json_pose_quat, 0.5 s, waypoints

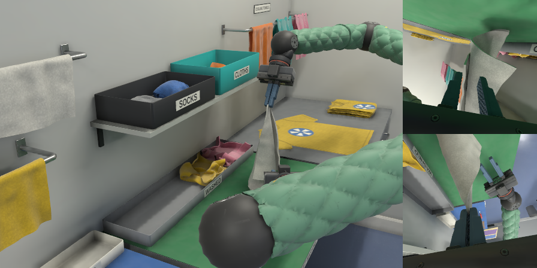R 634 -71 320, 0 57 -82, -100 0 0, 3. L 565 1 118, 42 -88 -22, 90 43 0, 26. Base. Camera 207 1148 684, 45 -82 -34, -88 -48 -1
{"right": {"position": [0.634, -0.071, 0.320], "rotation": [0.214, -0.674, 0.675, 0.211], "gripper": 0.003}, "left": {"position": [0.565, 0.001, 0.118], "rotation": [0.530, 0.416, 0.660, -0.332], "gripper": 0.026}, "base": [0.000, 0.000, 0.000]}

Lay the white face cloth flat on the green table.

{"left": {"position": [0.561, -0.012, 0.118], "rotation": [0.540, 0.401, 0.666, -0.322]}}
